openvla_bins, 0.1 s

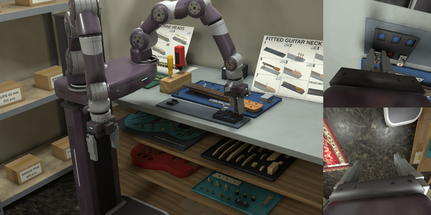R -199 151 1427, 5 92 39, 61 -33 72, 94. L 335 12 1787, 16 90 40, -76 -15 64, 20. Base. Camera 767, -5 -92 -39

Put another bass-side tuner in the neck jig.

128 128 128 128 128 128 255 126 128 128 128 128 128 38 128 128 128
